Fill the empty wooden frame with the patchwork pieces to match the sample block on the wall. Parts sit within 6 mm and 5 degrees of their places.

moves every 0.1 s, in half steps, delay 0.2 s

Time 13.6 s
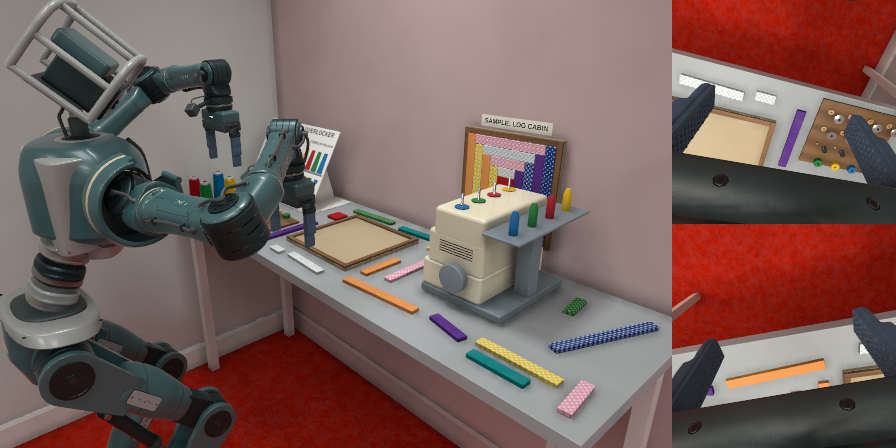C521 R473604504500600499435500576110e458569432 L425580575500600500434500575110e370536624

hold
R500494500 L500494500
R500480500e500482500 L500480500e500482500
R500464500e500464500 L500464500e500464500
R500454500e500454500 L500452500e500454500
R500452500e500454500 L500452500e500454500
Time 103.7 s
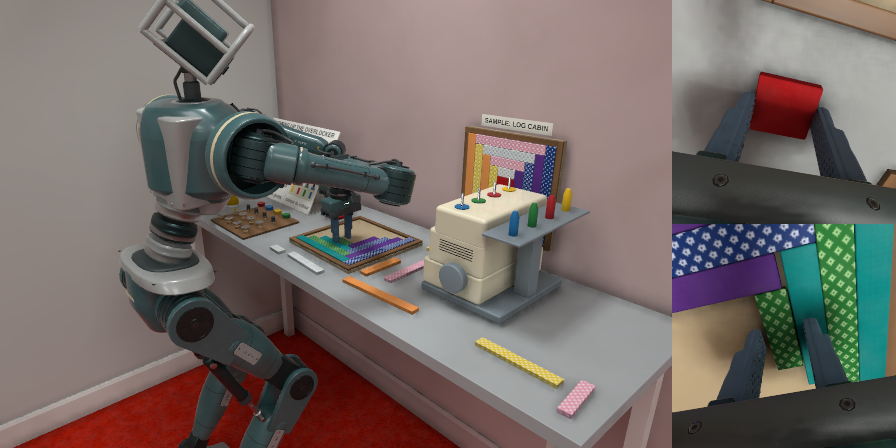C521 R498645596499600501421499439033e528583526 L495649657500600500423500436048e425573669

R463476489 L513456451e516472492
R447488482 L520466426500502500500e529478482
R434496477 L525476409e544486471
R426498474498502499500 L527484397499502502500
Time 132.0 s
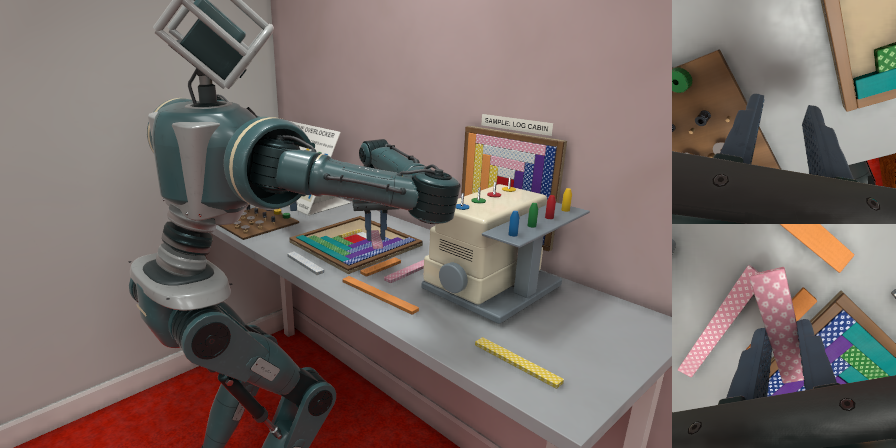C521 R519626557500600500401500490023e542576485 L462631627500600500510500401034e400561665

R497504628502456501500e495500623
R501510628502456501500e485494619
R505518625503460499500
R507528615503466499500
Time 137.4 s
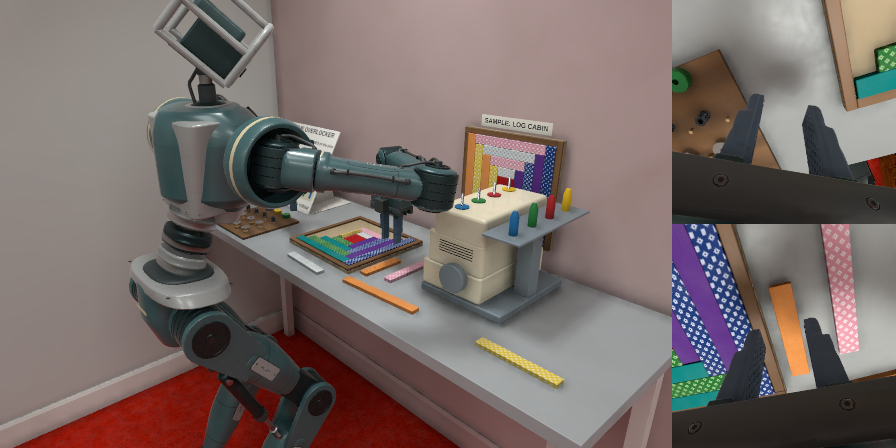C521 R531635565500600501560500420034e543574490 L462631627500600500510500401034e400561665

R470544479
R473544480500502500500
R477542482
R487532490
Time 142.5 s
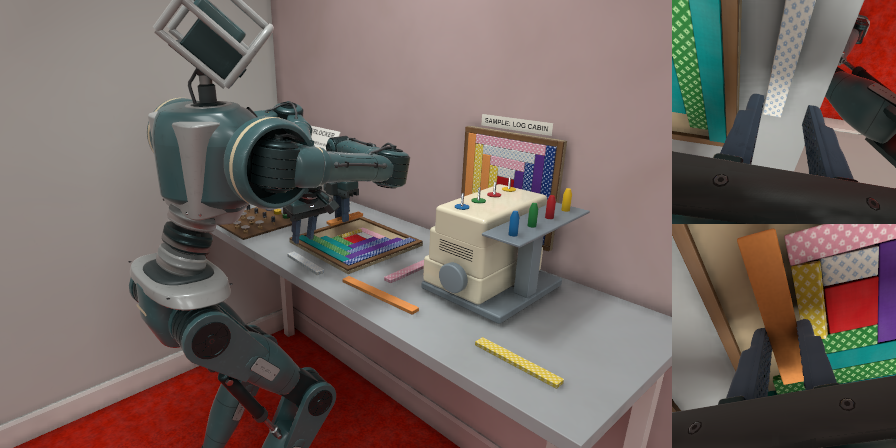C521 R498638614500600499561500421023e527578544 L473633568485597520419500442034e463563627

hold
R502524501 L493536517
R504544502500502500500 L485568531498498499500
R502542501 L483570530498496499500
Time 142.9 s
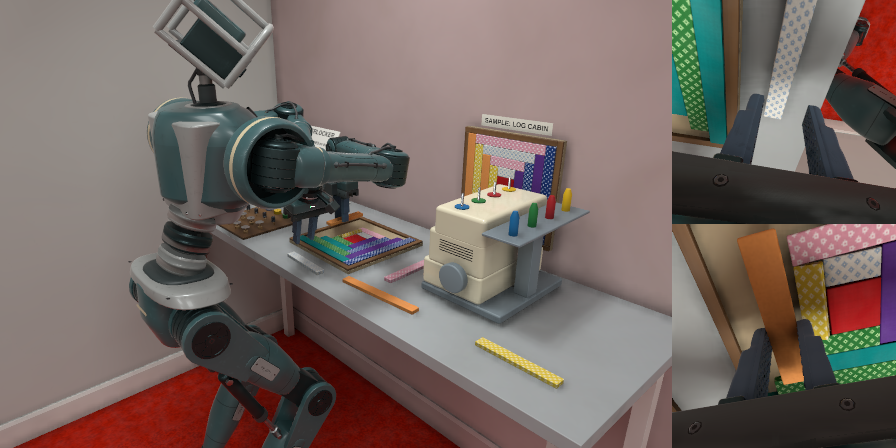C521 R498638614500600500561500420023e527579544 L473634568486597520419500442034e462564628

R500528500 L487554521
R501516498 L494538508
R500510496 L499524502
R497504490 L500512500
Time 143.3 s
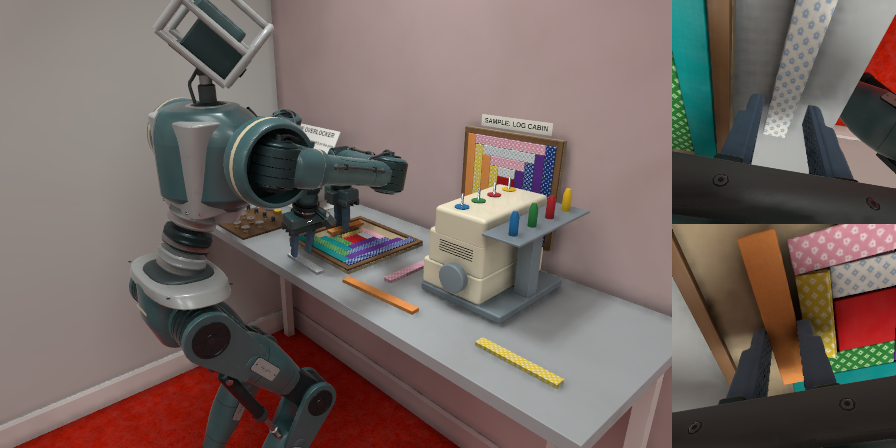C521 R498646614500600500560500420023e526583544 L470647574486597519420500440034e459570632

R494502482
L500500500
R498502495
R500500500
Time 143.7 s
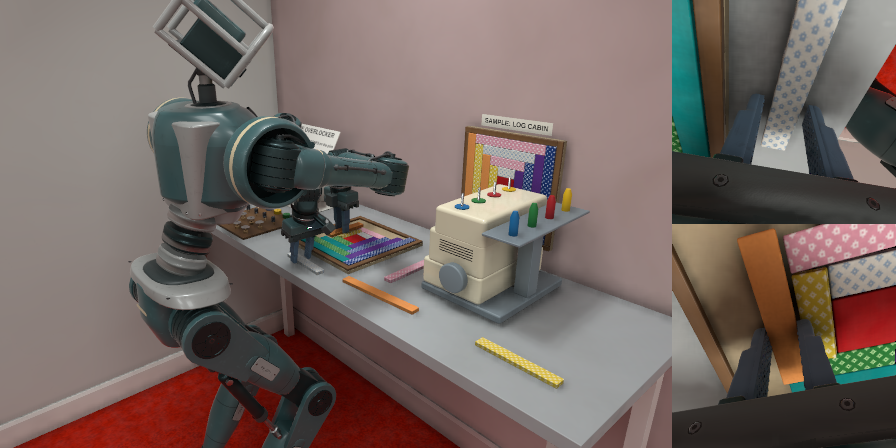C521 R498647611500600500560500420023e527583542 L470650574486597519420500440034e459571631

hold
R500500500500500500511 L500500500500500500466
hold
hold
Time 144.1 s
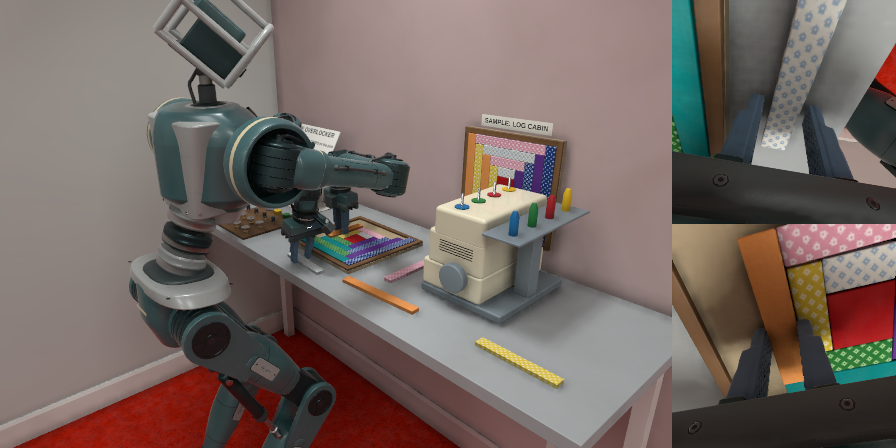C521 R498647611500600500560500420029e527583542 L470650574486597519420500440033e459571632

hold
R500498500 L500498500
R500486500 L500486500
R502472501 L500476500
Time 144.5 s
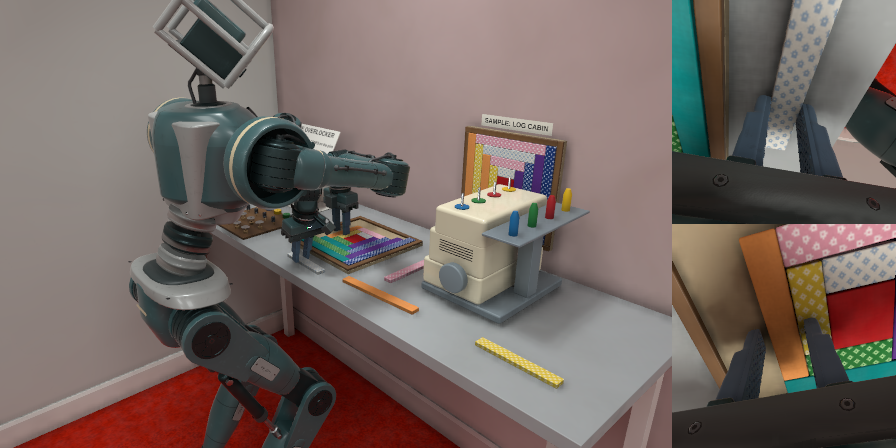C521 R498647611500600500560500420034e527583542 L470650574486597519420500440023e459571632

R512458496500502500500 L500482500
R527448487500504500500
R535442462500508500500
R535440436499514502500 L500500500
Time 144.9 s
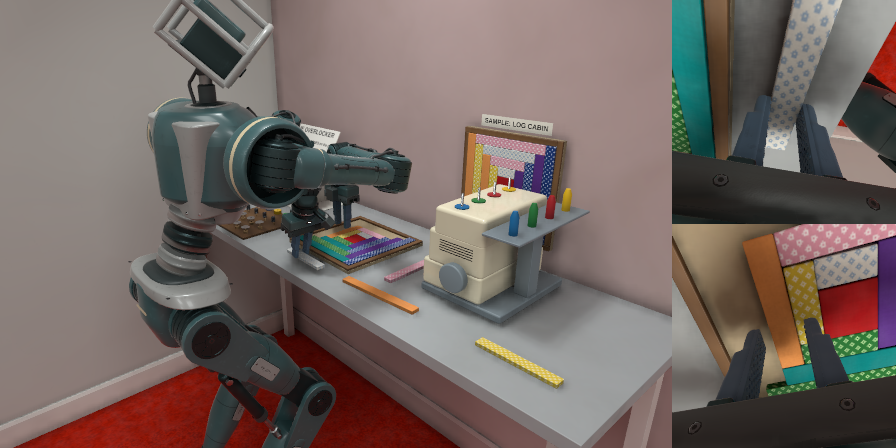C521 R501638610500600500559500419034e530579540 L470646574486597519420500440023e459569632

R534446412499518502500e549470418
R533452399499520502500
R530458391499520502500
R527464386499522502500 L500496500500498500500
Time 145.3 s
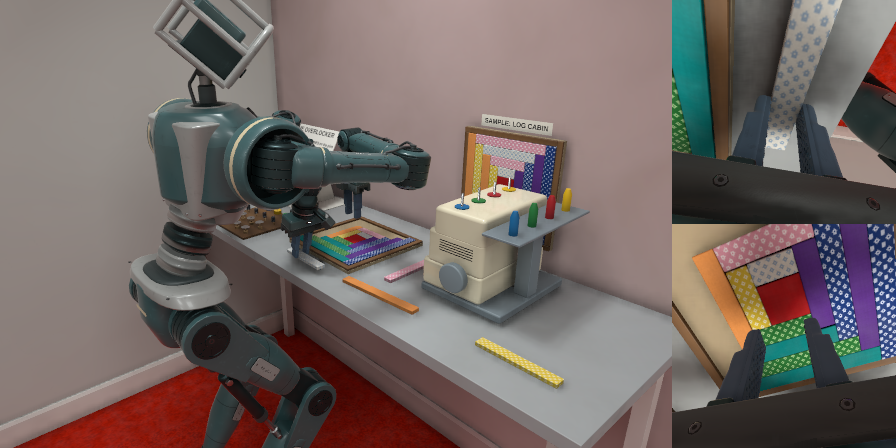C521 R508626593499600500549501413034e539573524 L470646574486597519420500440023e459570632

R526470385499522502500 L499480497500486500500
R526474383499522502500 L500464496500474500500
R528478384499524502500 L504464500500460500500
R528484384499526502500 L510470506502448501500
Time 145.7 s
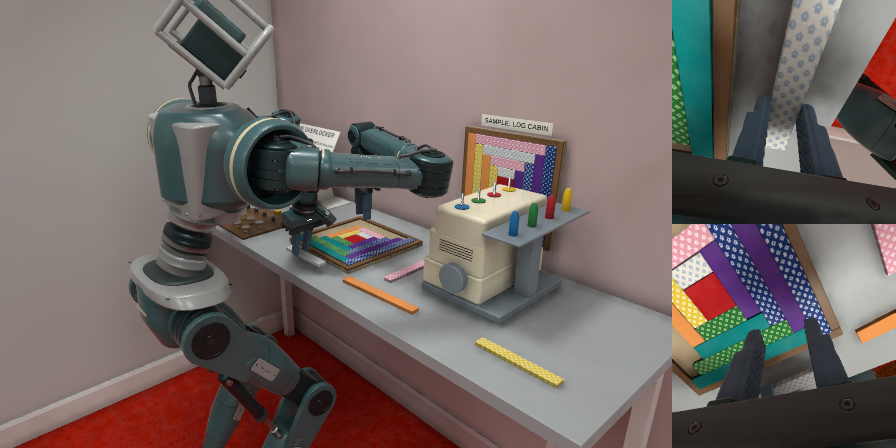C521 R514619569498600501534502406034e544571498 L470642573484597517426500433023e459568633

R531486383499526502500 L515476511500440500500
R531490383499526502500e460480360 L518482509500436500500
R533496384499528502500e444478367 L519486512500434500500
R537500383500532500500 L521490513500434500500
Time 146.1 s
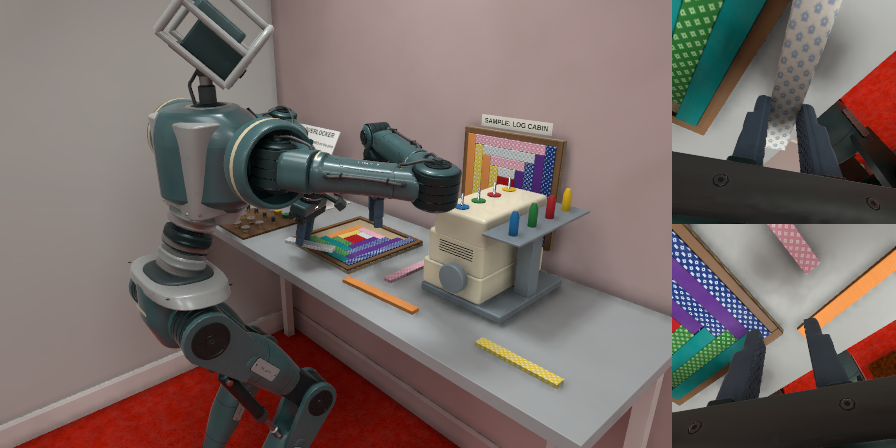C521 R521616544498600502515502401034e539568469 L473637575478597509461500408023e456567637

R539504389500532500500 L523492514500436500500
R541508389497534501500 L526492515500436500500
R544510388497538501500 L529494514500434500500
R548512390500538500500e406480423 L530496517500434500500
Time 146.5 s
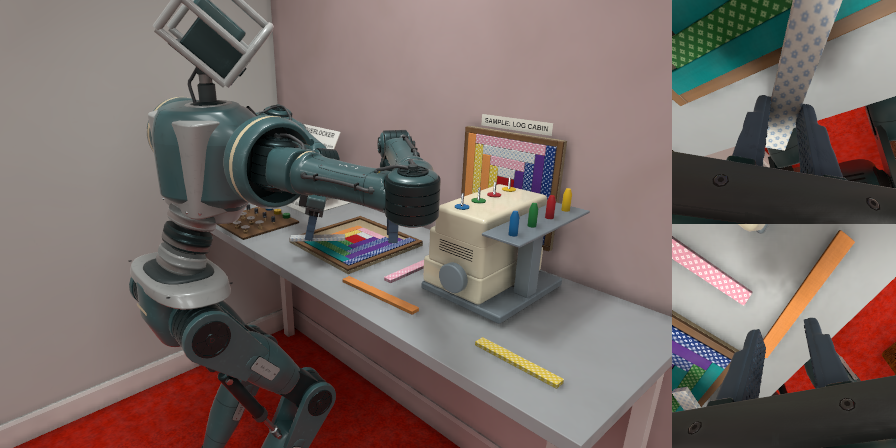C521 R530616519498600502491502400034e522563443 L478635578476597498509500400023e452567641

R549516391500540500500 L534498518500436500500
R552518394498544499500 L537498520500436500500
R555518397498546499500 L540500523500434500500
R562520398498544499500 L544502525498434499500
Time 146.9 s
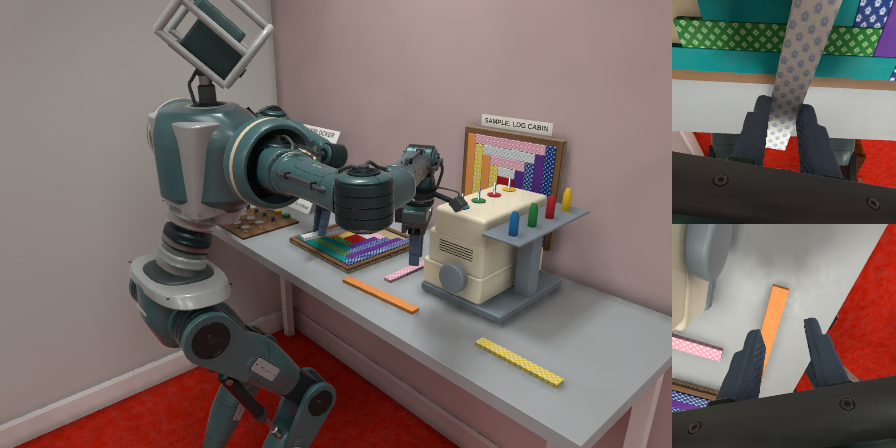C521 R540619495499600502461501408034e503558429 L485634582480597487555500416023e448568645

R566524402498542499500e476496490 L547502528498436499500
R571526406498538499500e493504497 L551502529500436500500
R580528412498534499500e511504505 L552504532500434500500
R584532418498528499500e526508511 L555504534500434500500
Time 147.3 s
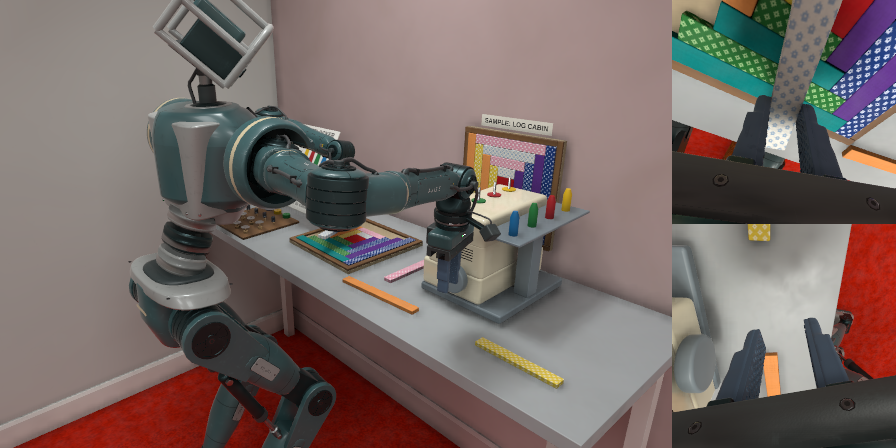C521 R552624476499600501437501422034e497556426 L493634587487597479585500447023e446568647

R583534430498520499500 L558504537500434500500
R581530440498514499500 L561504540500434500500
R571528454499508497500 L562504543500436500500e503494497
R559524466499504497500 L564502544500436500500
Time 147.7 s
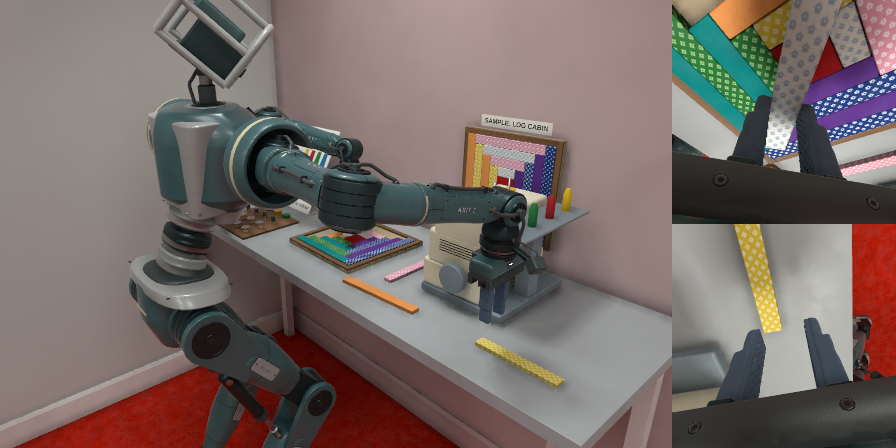C521 R572631457499600501423500437034e504559430 L507635596500597476600500500023e445569648

R535514482 L566502544500438500500
L564504544500442500500
L559502540501452498500
L551500534501462498500
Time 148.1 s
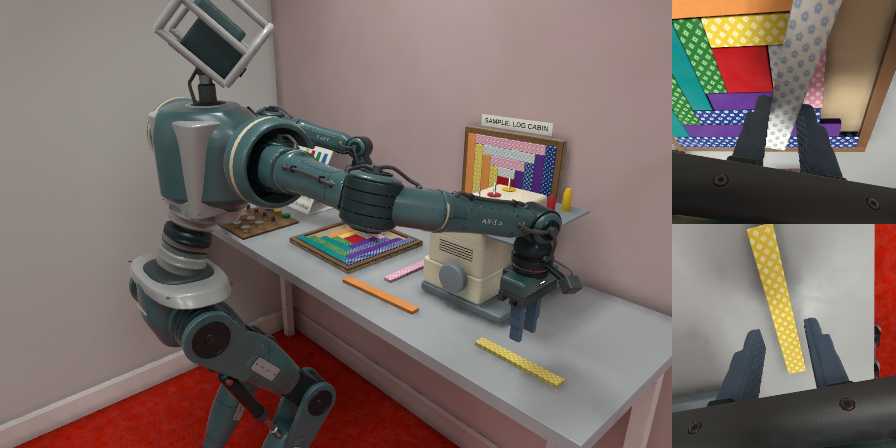C521 R580635452500600500421500438034e509560433 L520636604509597478592501540023e447568646

L531500519500478500500
hold
L500500500
hold
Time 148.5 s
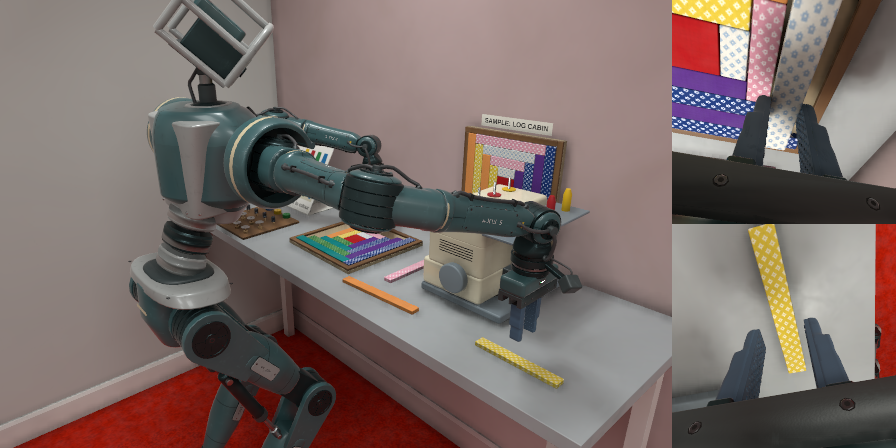C521 R580634452500600500422500438034e509560433 L528636610514597481580500560023e450569643

R498506506 L500504500
R485536526500502500500 L503524503
R472568547 L507542505502498501500
R473568545 L505542504
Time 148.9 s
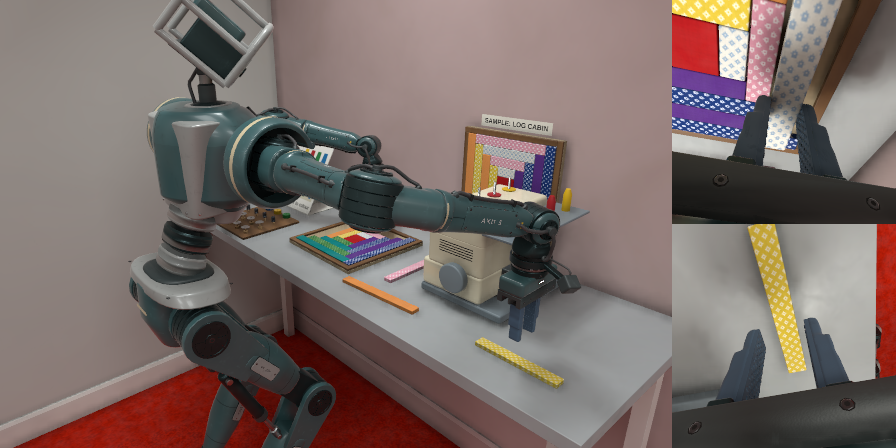C521 R579636453500600500421500438034e509560433 L528637610514597481580500560023e450569643

R479550530 L501528503
R488532513 L498516499
R497522503 L500508496
R500512500 L501504487
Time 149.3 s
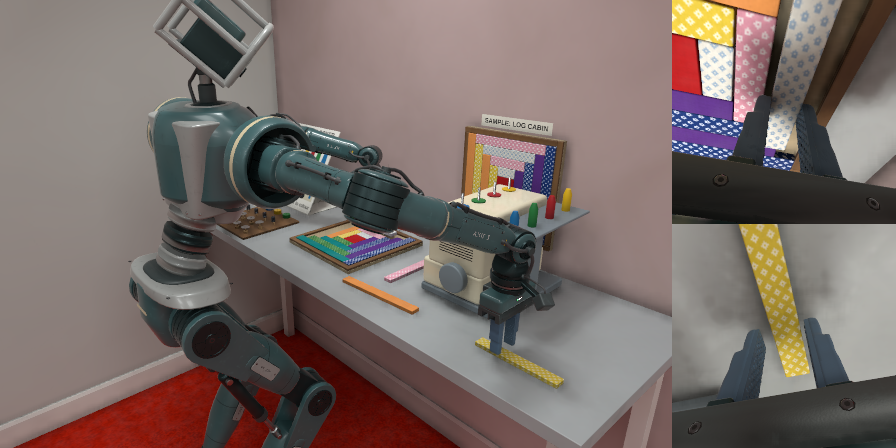C521 R574648462500600500421500439034e511561434 L529645611514597482579500561023e451573641

L501502483
L500500489
hold
L500500500
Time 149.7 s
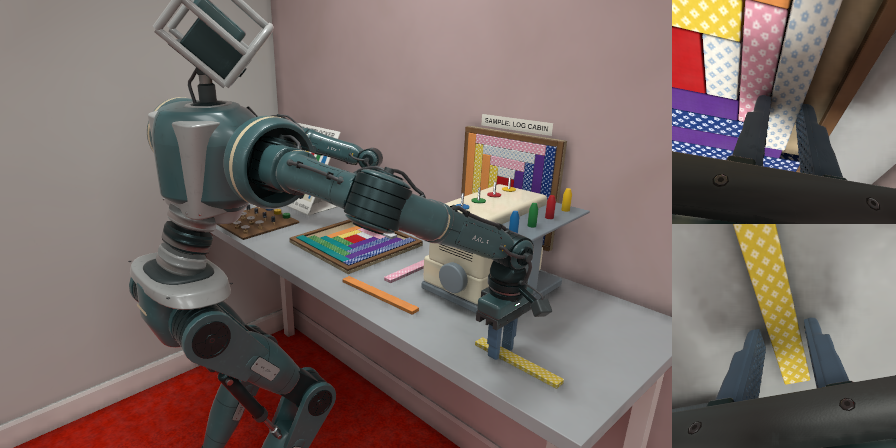C521 R574651462500600500421500439034e512561434 L529646608514597482579500561023e452574640

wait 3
R500500500499500502466 L500500500500500500511
hold
R502500501500500500500
hold
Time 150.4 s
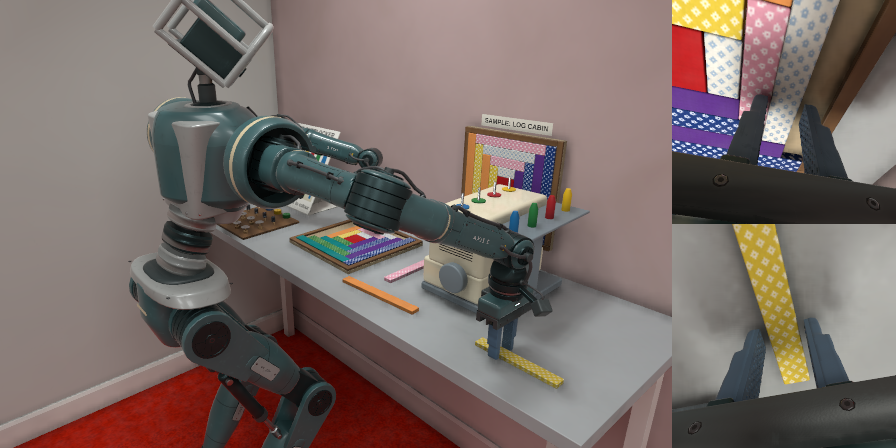C521 R574651462499600500421499439025e512561435 L529646608514597482579500561034e452574640

hold
hold
R500492500 L500492500
R497480501 L500480500
R492474499501500498500 L491464507
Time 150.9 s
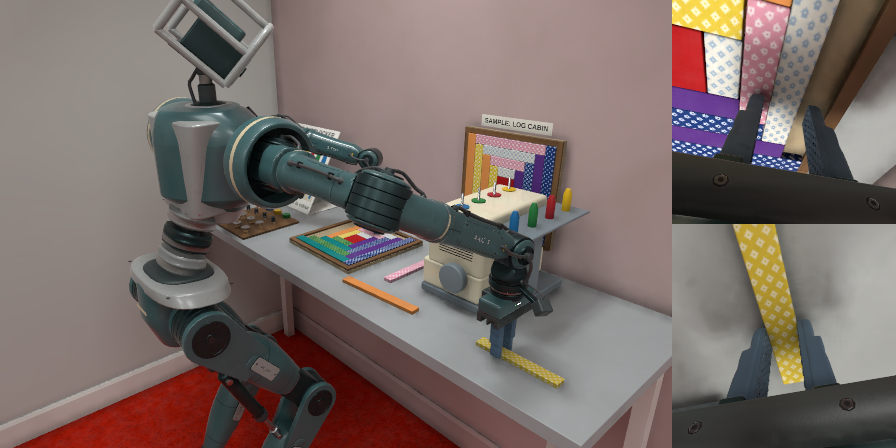C521 R574651462500600500421500439023e512561435 L529646608514597482579500561034e452574640

R481476494 L473452517504500502500
R471480492 L454446529505500504500
R462480497e465492479 L434442540508500508500
R455480499 L421436545510500508500
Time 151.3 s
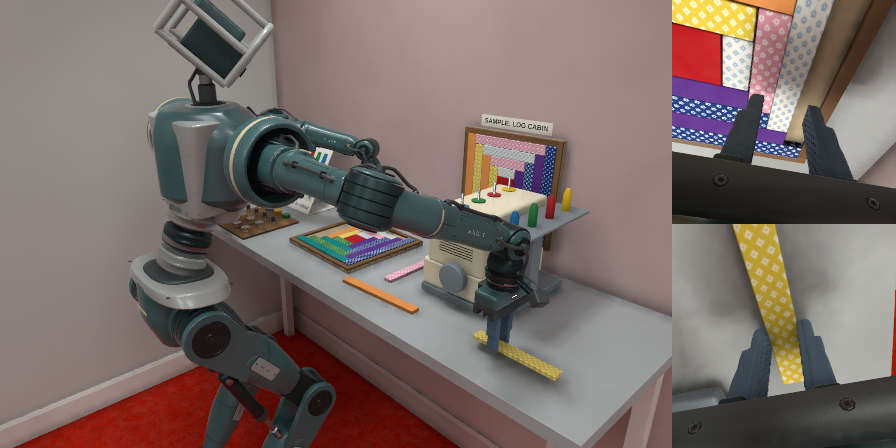C521 R571645461501600500421501438023e509560432 L525637611514598483579499561034e450570643

R451476497 L413430549511500509500
R453472494 L410424550511500511500
R457464489 L410420551511500511500
R463462491 L415420549511502509500
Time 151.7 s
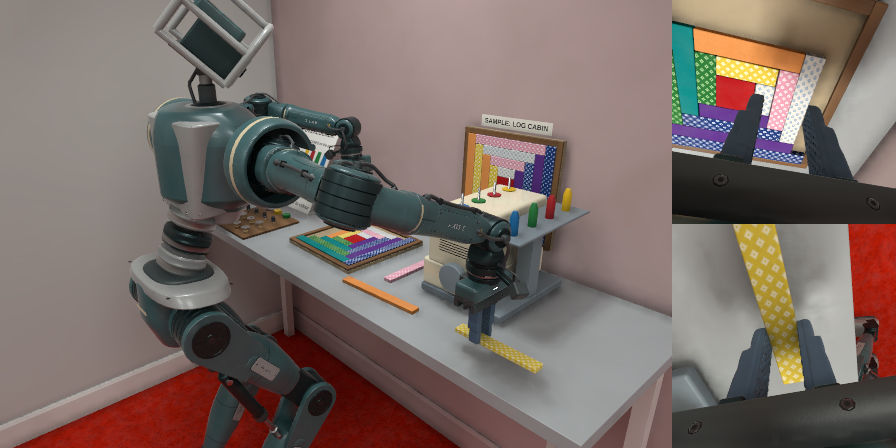C521 R562640460501600500421501438023e500557428 L508623620508599490579499561034e437559653

R464466498 L421424545510502508500
R467474502 L430436538508500508500e440462514
R474484500 L438450535506500507500e446470510
R484494498 L455468525
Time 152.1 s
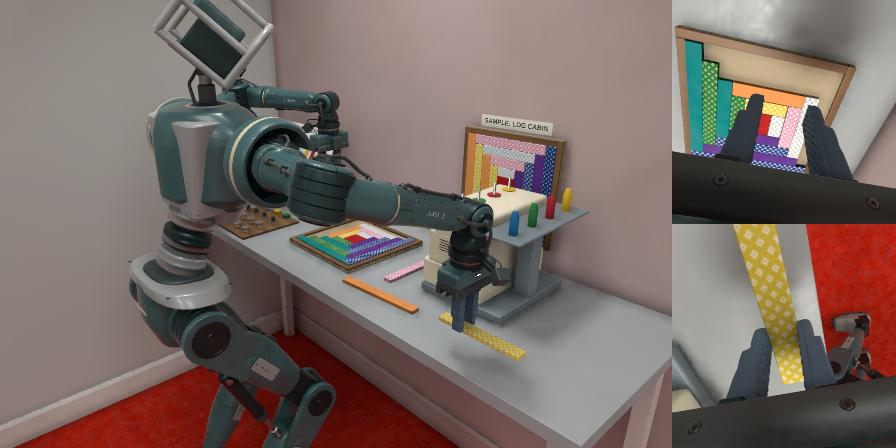C521 R552632459501600500421501439023e489553424 L489604631502600498579499561034e418547660

R494498500499500502500 L480486511501500503500
hold
hold
hold
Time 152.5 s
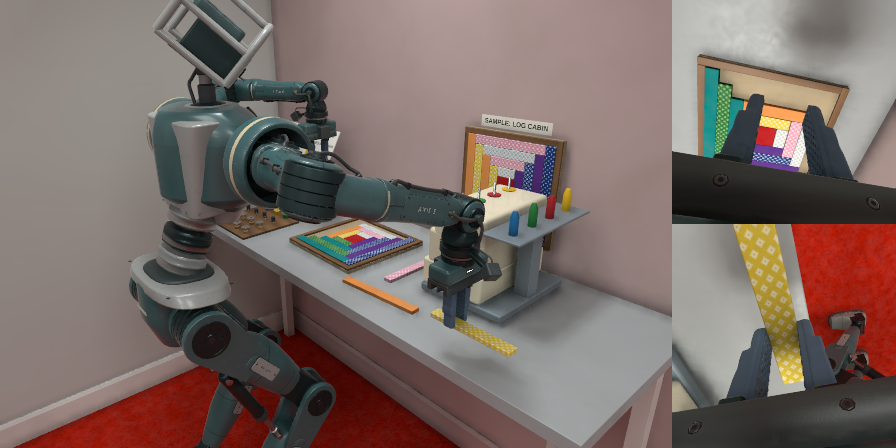C521 R550631459500600500421500439023e488552424 L483600635500600500580500561034e413545661

B500501500
B500506500
B500512500
B500519500
B500524500
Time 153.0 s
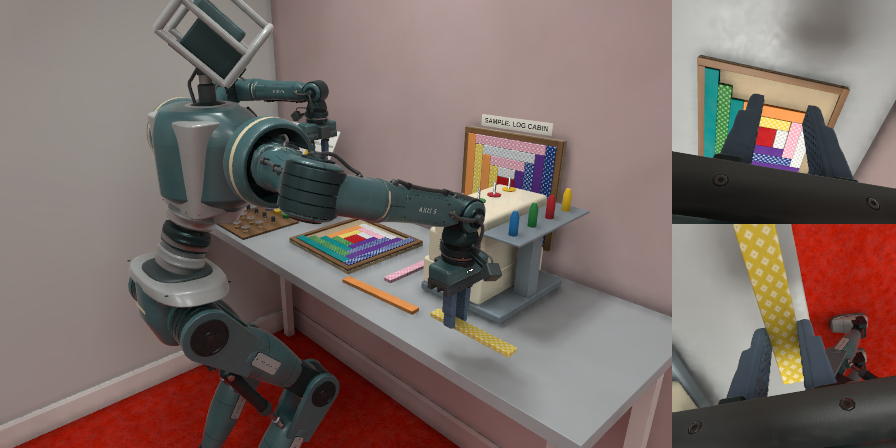C521 R550632459500600500421500439023e487552424 L483600635500600500580500561034e413545662

R500500500 B500529500
B500532500
B500534500
B500535500
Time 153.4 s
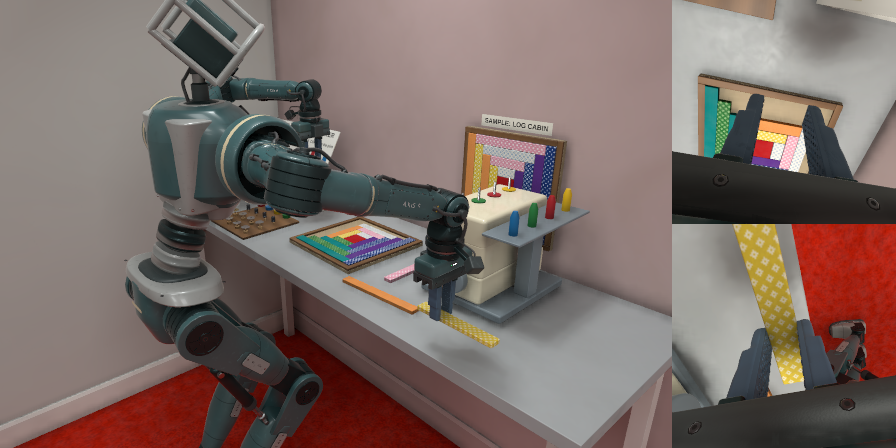C521 R543632468500600500421500439023e479552435 L475600644500600500580500561034e404545673

B500534500
B500533500
B500530500
B499526500
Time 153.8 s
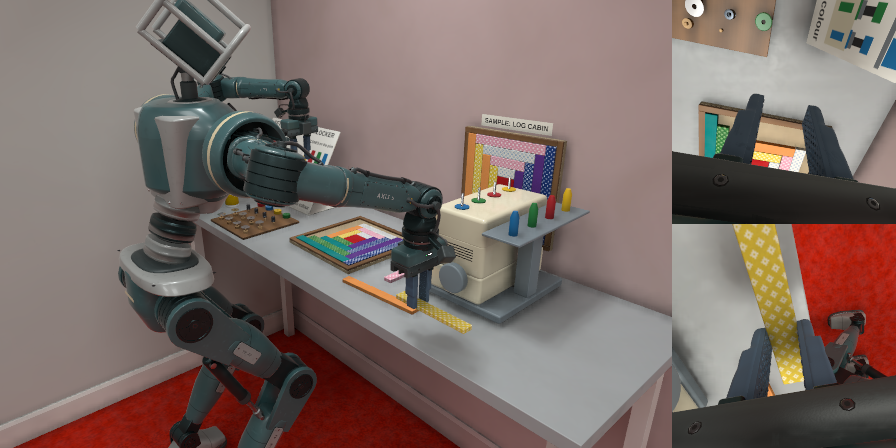C521 R533631480500600500421500439023e470552447 L466600656500600500580500561034e395545684

B499521500
B500515500
L500500500 B500509500
hold
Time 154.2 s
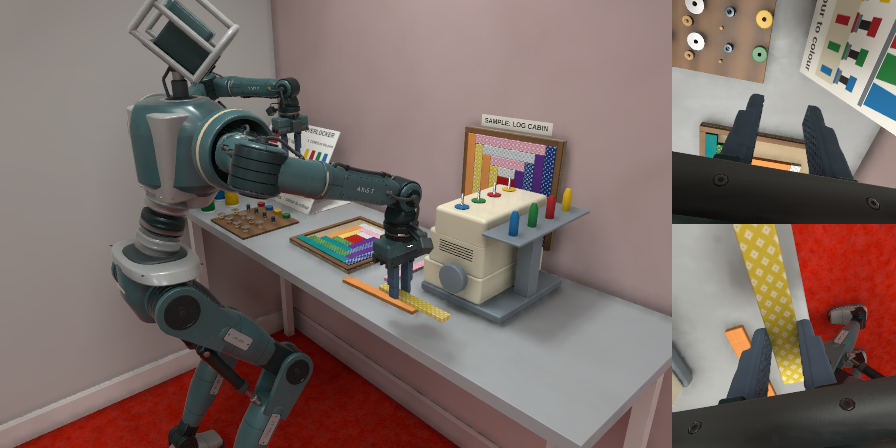C521 R527631489500600500421500439023e464552454 L459600664500600500580500561034e389545692

hold
hold
hold
hold
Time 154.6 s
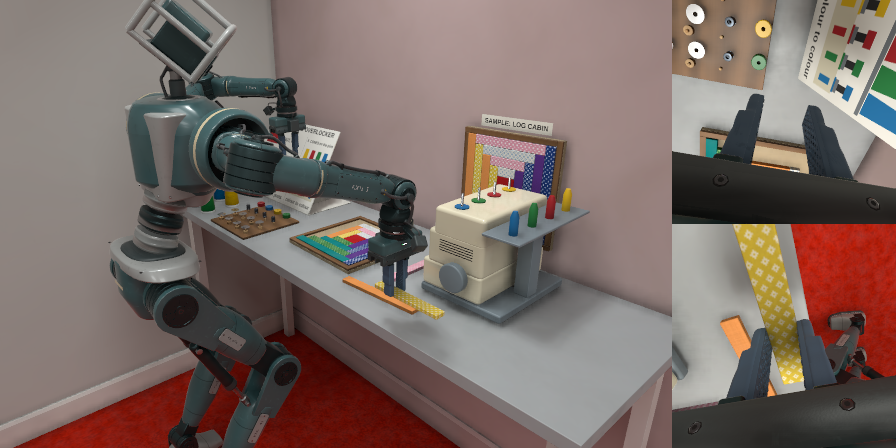C521 R526631489500600500421500439023e463552455 L458600665500600500580500561034e388545692

R483502525500496500500
R468506552500490500500
R458508576500478500500
R456508590500468500500
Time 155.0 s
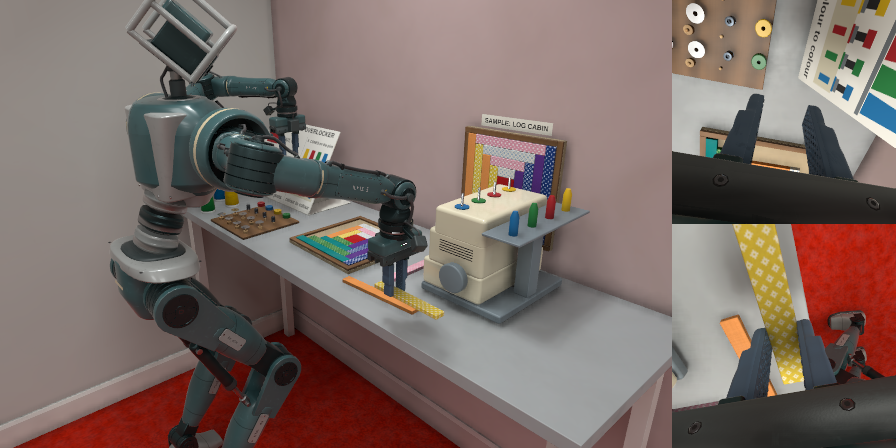C521 R525632491500600500422500438023e463552455 L458600665500600500580500561034e388545692

R456508603500458500500
R454506611500450500500e557524519
R457504614500446500500e572536530
R462504614500446500500
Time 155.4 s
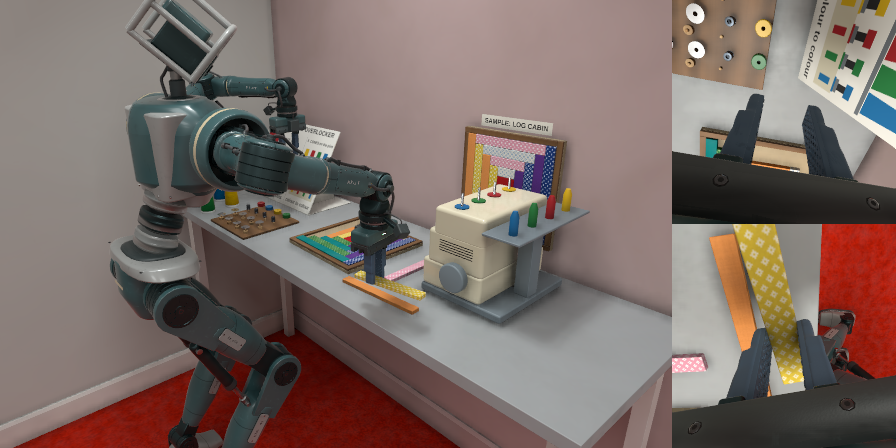C521 R515633510500600500438500422023e469553456 L458600665500600500580500561034e388545692

R465504616500446500500
R469502617500448500500
R473500619500450500500
R477500620500452500500
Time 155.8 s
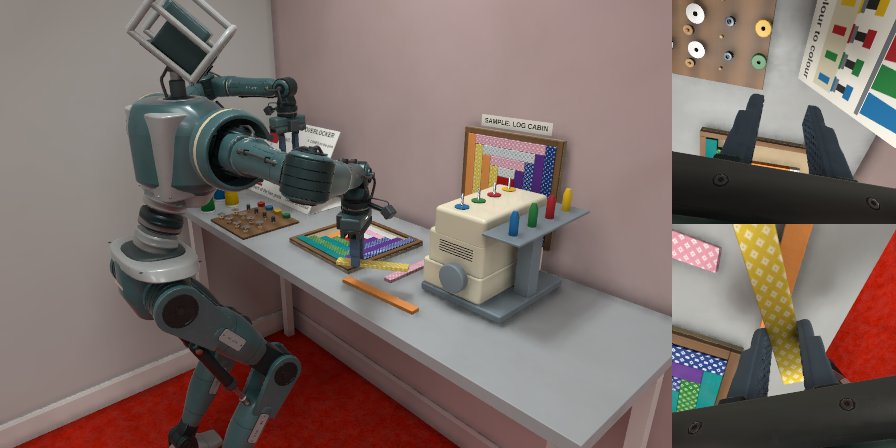C521 R506635539500600499478499402023e492563469 L458600665500600500580500561034e388545692

R478498621500452500500e585542615
R477498620500454500500e573532623
R474496621500454500500
R474496621502456501500
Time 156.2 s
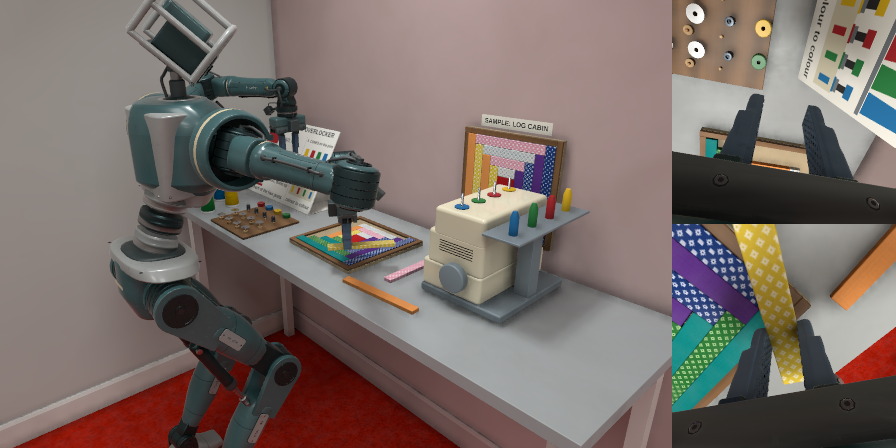C521 R501634561500600499510499401023e507571487 L458600665500600500580500561034e388545692

R474496621502458501500
R473500619501462498500
R473504612501468498500
R476510605502472501500
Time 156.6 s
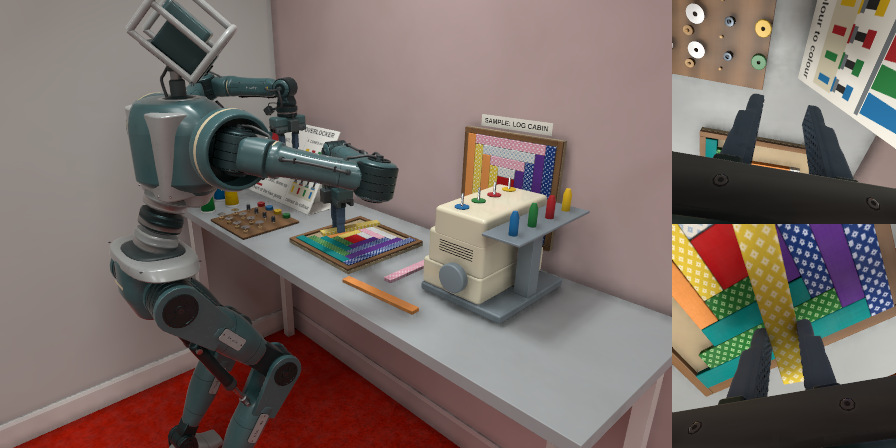C521 R495634588500600499542500409023e518576516 L458600665500600500580500561034e388545692

R483516588502480501500e492504588
R489518569502490501500
R495512539503496499500
R499504513
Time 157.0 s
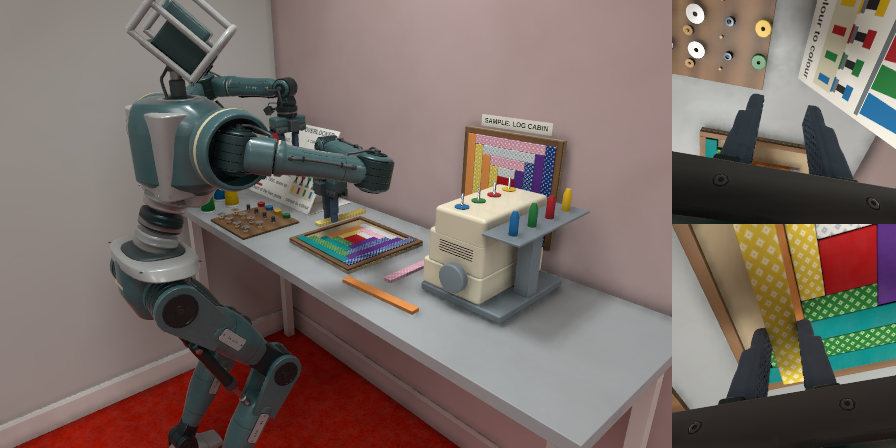C521 R490636612500600499560500420023e517579543 L458600665500600500580500561034e388545692

hold
hold
hold
hold
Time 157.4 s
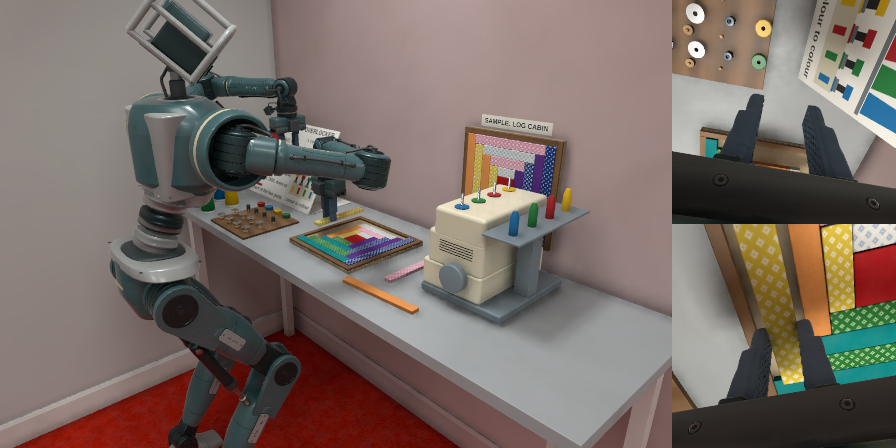C521 R490637615500600500561500421023e517579544 L458600665500600500580500561034e388545692

hold
R501500498
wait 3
R502522501497500501500
R504544502
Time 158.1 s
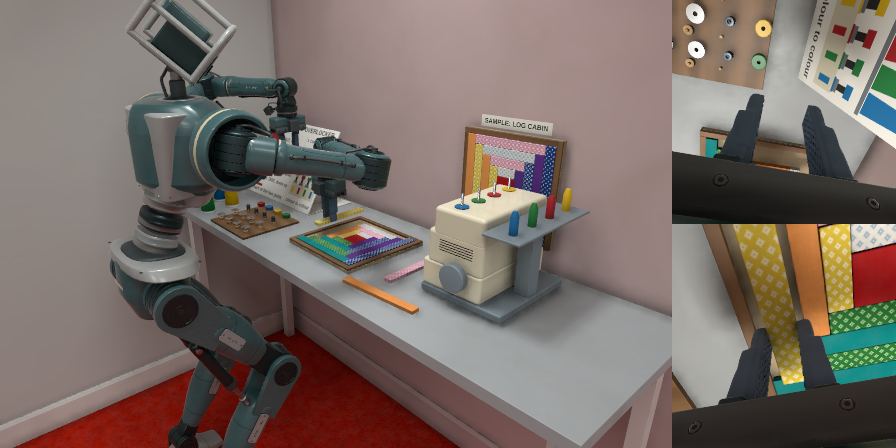C521 R490637615500600500561500421023e517579544 L458600665500600500580500561034e388545692

R503544503
R501528503
R501516498
R498508495
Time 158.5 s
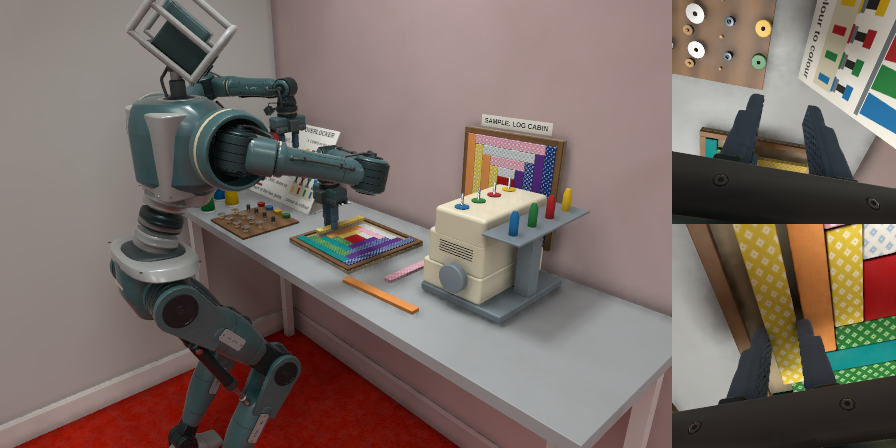C521 R490645615500600499561500421023e516582544 L458600665500600500580500561034e388545692

R496504490
R495502485
R498500488
hold
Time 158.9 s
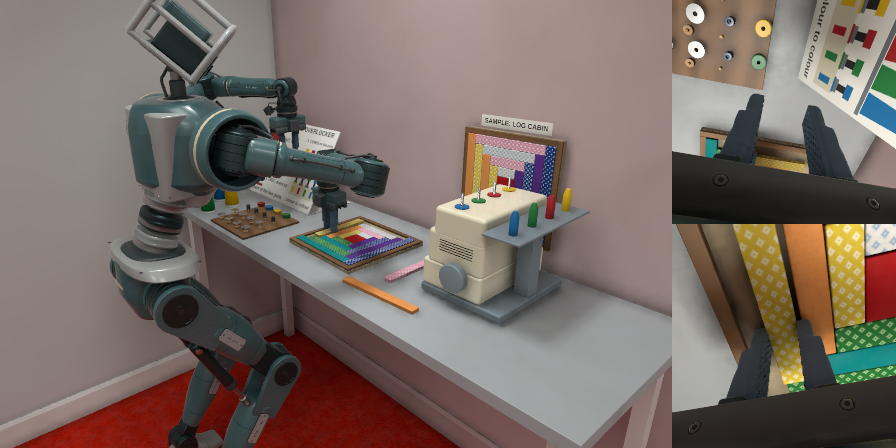C521 R490647613500600499561500421023e516583543 L458600665500600500580500561034e388545692

hold
hold
R500500500499500502511
hold
hold
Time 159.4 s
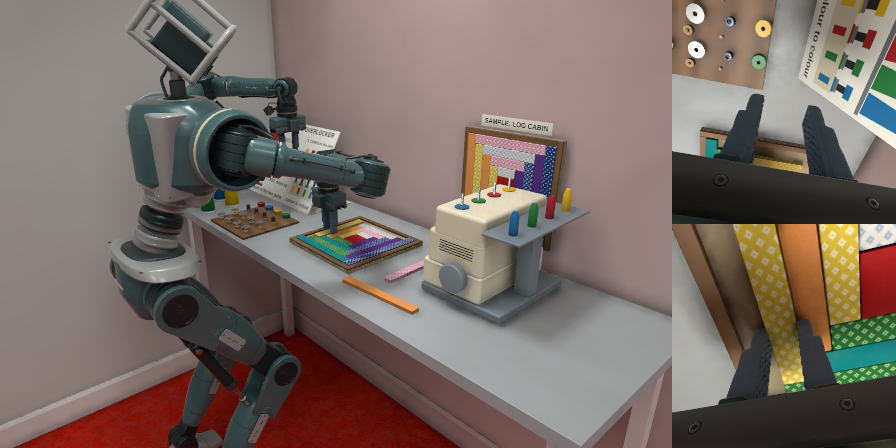C521 R489647613500600500561500421023e516583542 L458600665500600500580500561034e388545692

hold
R500498500
R500486500501500498500
R503472497
R518464483
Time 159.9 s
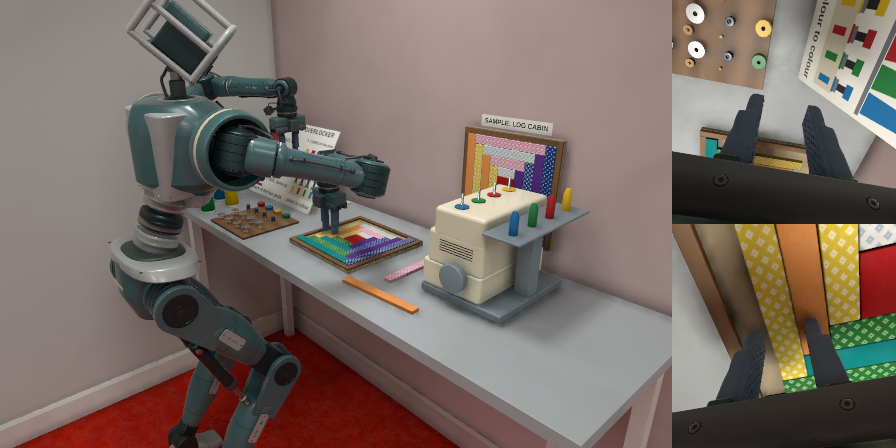C521 R489647613499600499561500421034e516583542 L458600665500600500580500561034e388545692

R535466462
R557476439
R573486422
R581492412
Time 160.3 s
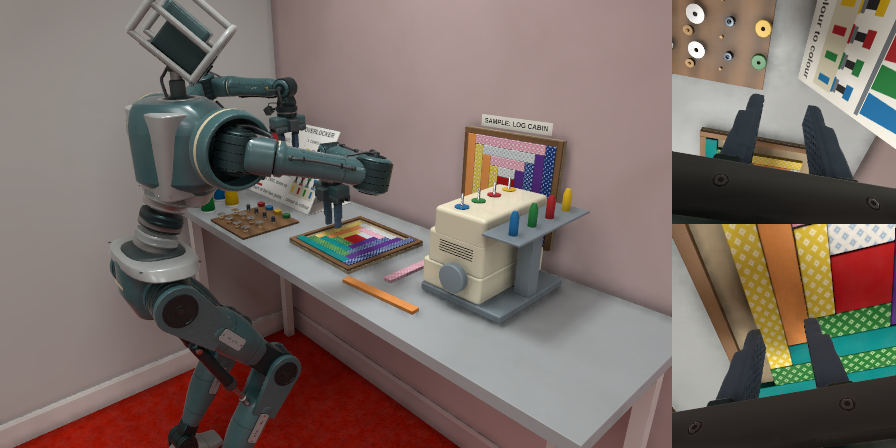C521 R493640609500600500561500421034e517580537 L458600665500600500580500561034e388545692

R585494409500498500500
R587492408
R587490410e482474408
R587486410e479472420
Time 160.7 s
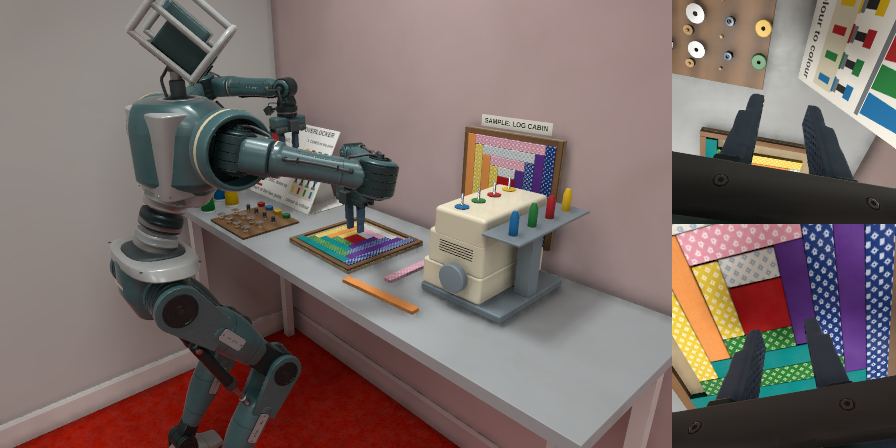C521 R511638591500600500561500421034e518576515 L458600665500600500580500561034e388545692

R586484412e476476427
R580484416
R575488423500498500500
R564498433
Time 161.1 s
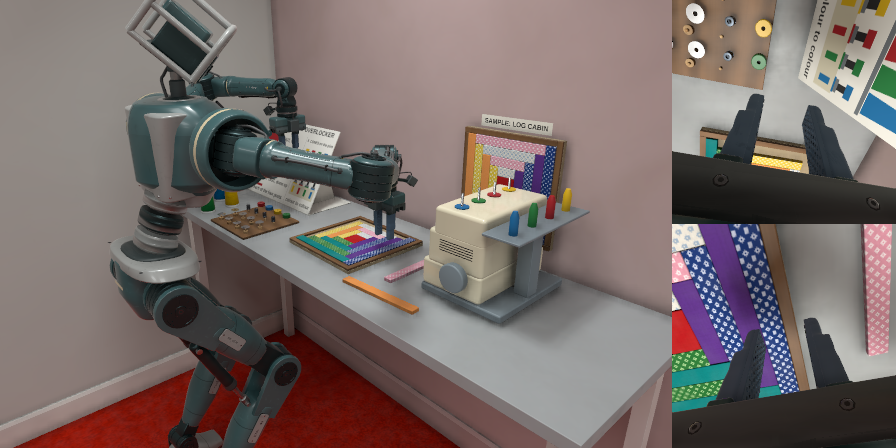C521 R532634569500600500562500421034e512570495 L458600665500600500580500561034e388545692

R554508449
R531508472
hold
R500500500
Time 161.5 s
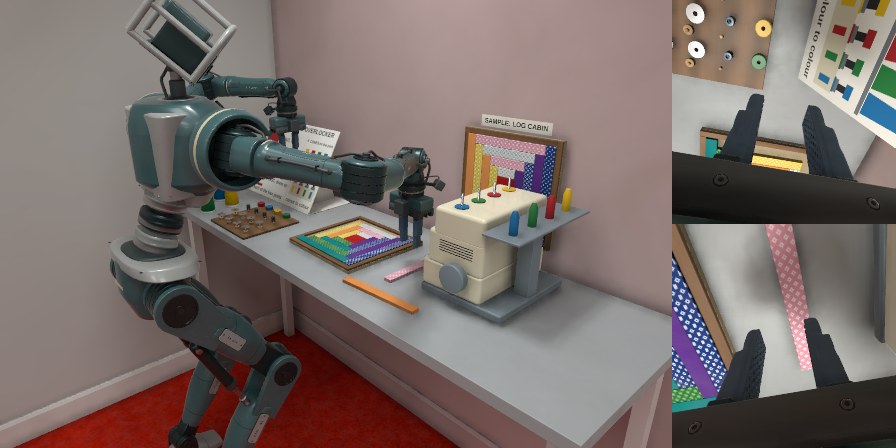C521 R545634556500600500562500422034e509569489 L458600665500600500580500561034e388545692

hold
R496504498
R487518490
R473536480
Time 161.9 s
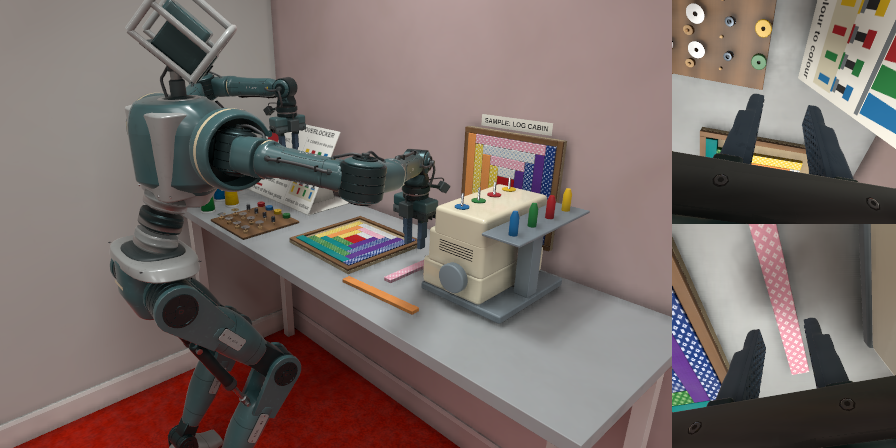C521 R545635555500600500562500422034e509569489 L458600665500600500580500561034e388545692

R467544476
R467546476
R472544478
R477540482
